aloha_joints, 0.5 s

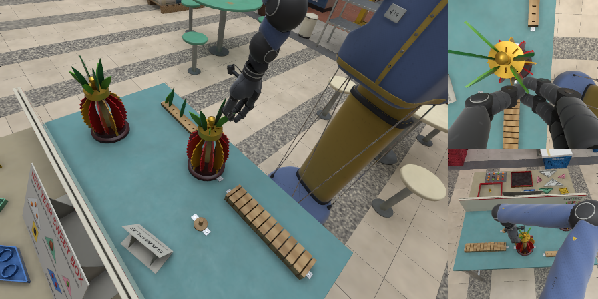R joints 110 15 -122 106 -69 7 -18, 725 -49 317, 7 -16 -98, -96 -27 -3, 0, tips 0 -8 176, 15 9 177, -15 5 176. Torso joints 899. Base. Camera 1063 436 813, -37 -54 -76, -90 43 13
[1.925, 0.263, -2.135, 1.858, -1.199, 0.118, -0.313, 0.00, 0.000, -0.008, 0.176, 0.015, 0.009, 0.177, -0.015, 0.005, 0.176, 0.899, 0.000, 0.000, 0.000]

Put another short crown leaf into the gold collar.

[1.918, 0.261, -2.136, 1.861, -1.197, 0.111, -0.308, 0.00, 0.000, -0.002, 0.173, 0.015, 0.001, 0.174, -0.015, 0.001, 0.175, 0.899, 0.000, 0.000, 0.000]
